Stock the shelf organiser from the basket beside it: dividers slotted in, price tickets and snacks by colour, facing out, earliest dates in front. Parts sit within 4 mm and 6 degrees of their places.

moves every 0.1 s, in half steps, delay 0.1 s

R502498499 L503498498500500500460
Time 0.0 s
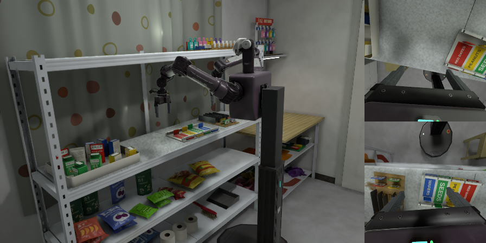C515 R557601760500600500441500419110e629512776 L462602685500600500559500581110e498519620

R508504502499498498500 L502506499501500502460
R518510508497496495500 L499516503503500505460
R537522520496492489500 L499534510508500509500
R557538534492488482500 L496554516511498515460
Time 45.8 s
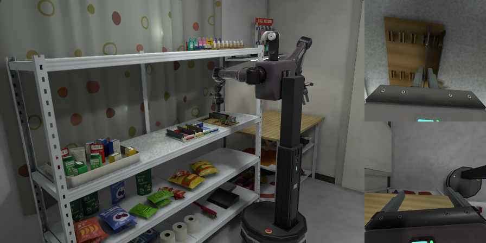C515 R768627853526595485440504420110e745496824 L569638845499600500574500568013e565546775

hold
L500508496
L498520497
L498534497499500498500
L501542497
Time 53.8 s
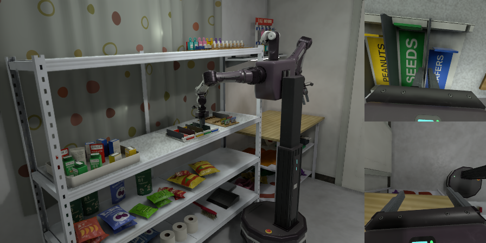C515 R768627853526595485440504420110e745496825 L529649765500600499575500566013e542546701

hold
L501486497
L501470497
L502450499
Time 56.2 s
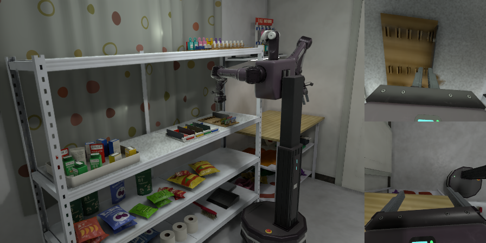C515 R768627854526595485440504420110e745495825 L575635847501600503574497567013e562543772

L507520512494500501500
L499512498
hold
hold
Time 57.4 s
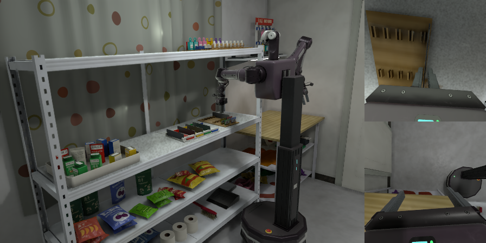C515 R768627853526595485440504420110e745495825 L577642851500600500574500567013e572548780

L501534497
L501524497
L500512496
hold
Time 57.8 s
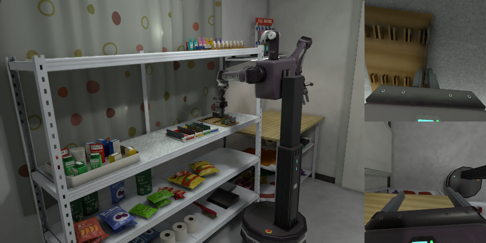C515 R768627854526595485440504420110e745495825 L578649851500600499574500567013e574552781

hold
hold
hold
hold
L500498496503500501487
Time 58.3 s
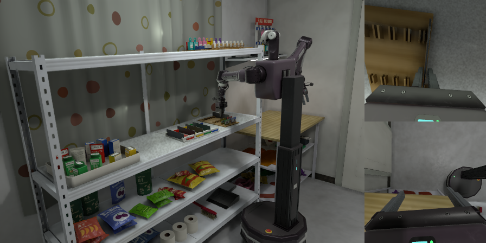C515 R768627853526595485440504420110e745495825 L578649851500600500574500567013e574553781

hold
L500498496500500500500
hold
hold
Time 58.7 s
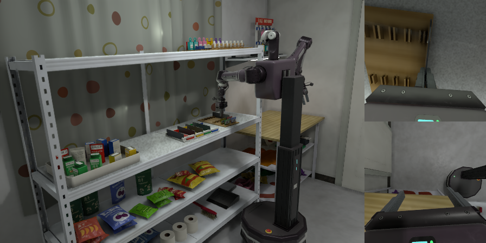C515 R768627853526595485440504420110e745495825 L577649851500600500574500567003e573553781

hold
hold
hold
L500486496
L500472496
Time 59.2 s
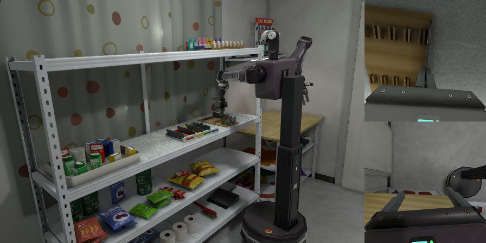C515 R768627854526595485440504420110e745495825 L578649851500600500574500567003e573553781

L500452496
L499436491502500499500
L490434475508500498500e454460464
L480444454514500496500e428462435
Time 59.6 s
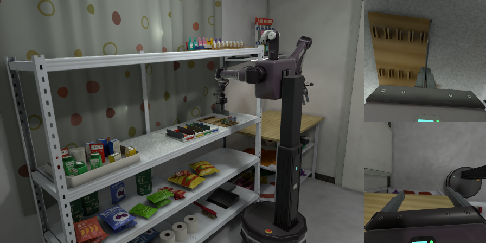C515 R768627854526595485440504420110e745495825 L577637850500600502574499567003e570547779

Re499504503 L468466428
L460488410503500498500
L458500402e444496419
L459498404500502500500e453488419
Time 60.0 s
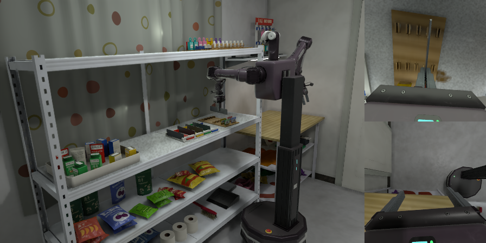C515 R768627853526595485440504420110e745496824 L570632834501600508574494567003e553542762

L460500403
L458500402
L458500402499500498500
L456498403498502497500
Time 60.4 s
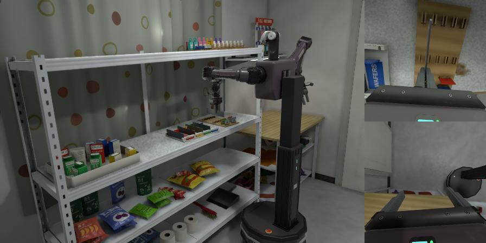C515 R768627854526595485440504420110e745496825 L560632813501600508575494566003e543541741

L456498403499502494500e487496409
L458500402499500494500e492494403
L458500402499500494500
L460502407
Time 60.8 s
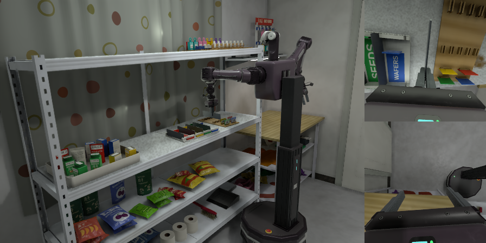C515 R768627853526595485440504420110e745496825 L550632791506600507575491565003e540541719

L468518428493500504500
L478534453488500511500
L490536478491500512500
L499526494495500507500
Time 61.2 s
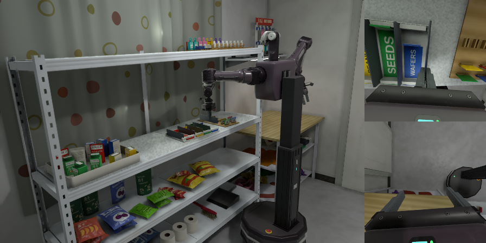C515 R768627853526595485440504420110e745496824 L544637778502600502575497566003e541543707

L501512497
hold
hold
hold
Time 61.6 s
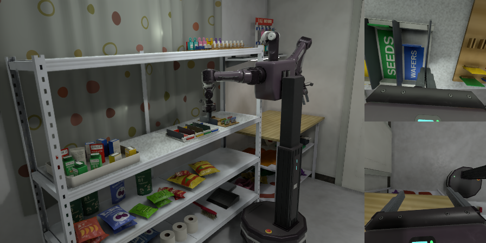C515 R768627854526595485440504420110e745496824 L544640778500600500575500566003e540544709

hold
L500500500
hold
hold
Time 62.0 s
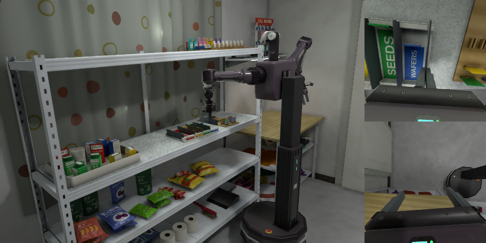C515 R768627853526595485440504420110e745496824 L544640778500600500575500566003e540544709

L501508497
L499516498500502500500
L499520498
L499522498
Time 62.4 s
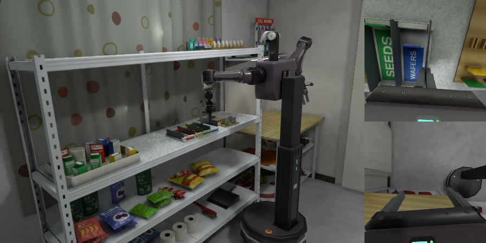C515 R768627853526595485440504420110e745496824 L544642778500600500576500565003e540545710

L499524498
L502522499
L501524497e498504513
L501524497e498502513
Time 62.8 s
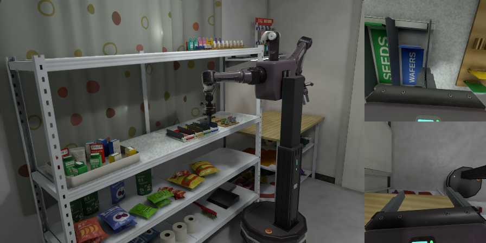C515 R768627853526595485440504420110e745496824 L544646778499600501576500565003e540546711

L501518497
L501512497
hold
hold
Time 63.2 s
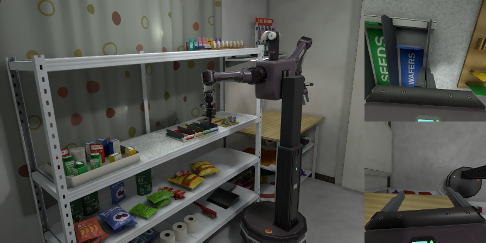C515 R768627853526595485440504420110e745496825 L544648778500600500576500565003e540546712

L501516497
L501524497
L501530497
L501534497
